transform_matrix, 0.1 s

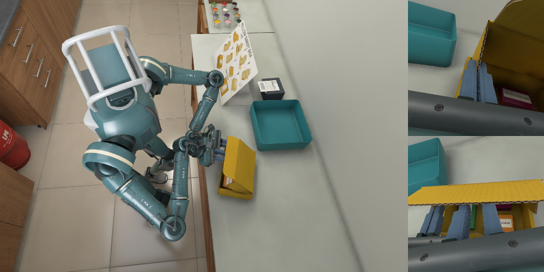R 456 -37 198, 86 18 -47, 21 -98 3, 18. L 492 69 123, 99 9 -12, 9 -99 7, 2. Base. Camera 398 -492 1142, -5 49 -87, 98 20 6
right matrix: 0.456 0.215 0.864 0.456 0.124 -0.976 0.177 -0.037 0.881 0.026 -0.472 0.198; gripper: 0.018
left matrix: 0.110 0.094 0.989 0.492 0.082 -0.993 0.085 0.069 0.991 0.072 -0.117 0.123; gripper: 0.002
base: 0.000 0.000 0.000

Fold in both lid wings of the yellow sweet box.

right matrix: 0.454 0.214 0.865 0.473 0.124 -0.977 0.176 -0.033 0.882 0.027 -0.470 0.186
left matrix: 0.132 0.091 0.987 0.492 0.083 -0.993 0.081 0.069 0.988 0.071 -0.139 0.118; gripper: 0.000
